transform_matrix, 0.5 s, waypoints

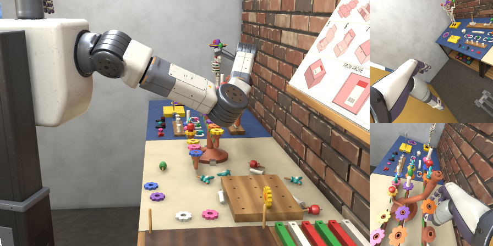R 594 -461 259, 1 26 -97, 100 -5 0, 25, tips 15 18 124, 15 73 126, 7 44 63, -10 43 56, -22 42 51. L 549 299 587, 0 0 -100, -100 0 0, 96, tips 15 12 123, 21 -106 124, 4 -106 125, -13 -107 122, -28 -104 102. Base. Camera -920 -696 601, 93 26 -28, 27 -96 -1
right matrix: 0.046 0.999 0.009 0.594 0.965 -0.046 0.257 -0.461 0.258 -0.003 -0.966 0.259; gripper: 0.025; thumb: 0.015 0.018 0.124; index: 0.015 0.073 0.126; middle: 0.007 0.044 0.063; ring: -0.010 0.043 0.056; little: -0.022 0.042 0.051
left matrix: 0.002 -1.000 0.002 0.549 -1.000 -0.002 -0.002 0.299 0.002 -0.002 -1.000 0.587; gripper: 0.096; thumb: 0.015 0.012 0.123; index: 0.021 -0.106 0.124; middle: 0.004 -0.106 0.125; ring: -0.013 -0.107 0.122; little: -0.028 -0.104 0.102
base: 0.000 0.000 0.000

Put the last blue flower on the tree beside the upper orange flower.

right matrix: 0.046 0.999 0.009 0.572 0.965 -0.046 0.257 -0.448 0.258 -0.003 -0.966 0.283; gripper: 0.033; thumb: 0.015 0.014 0.124; index: 0.015 0.079 0.126; middle: 0.007 0.044 0.069; ring: -0.010 0.041 0.060; little: -0.022 0.041 0.055
left matrix: 0.002 -1.000 0.002 0.549 -1.000 -0.002 -0.002 0.299 0.002 -0.002 -1.000 0.588
